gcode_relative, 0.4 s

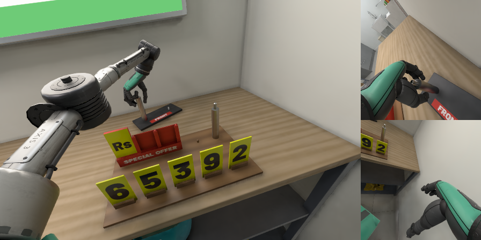R 248 -291 274, 0 0 -100, 99 17 0, 96, tips 15 -12 123, 21 106 124, 4 106 125, -13 107 122, -28 104 102. L 608 520 115, 3 -2 -100, 64 -77 3, 31, tips 15 -24 124, 24 -70 125, 6 -70 126, -10 -40 66, -21 -39 60. Base. Head 30 18. Camera 212 47 357, 70 47 -53, 48 -87 -14

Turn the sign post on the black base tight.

T2 G91 G1 X0.0 Y0.0 Z0.0 A0.0 B0.0 C0.0 S4.5
T2 M100 (thumb) 0.5 -14.4 -3.4
T2 M100 (index) -0.8 8.0 -1.7
T2 M100 (middle) 0.0 8.1 -2.7
T2 M100 (ring) 0.1 0.0 -1.7
T2 M100 (little) 0.4 -0.1 -1.3
